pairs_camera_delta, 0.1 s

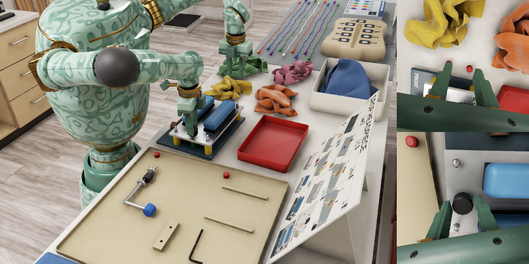R -19 -15 1163, 6 82 57, 26 -57 78, 36. L 135 -216 1354, 5 81 58, 87 25 -42, 34. Base. Camera 737, -6 -82 -57

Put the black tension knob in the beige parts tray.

R: position x=+0 y=-4 z=-3 rotation rx=+0.9 ry=+13.0 rz=+9.1 grip=+9 | L: position x=+0 y=+0 z=+0 | base forward=+0 left=+0 turn_left=+0.0
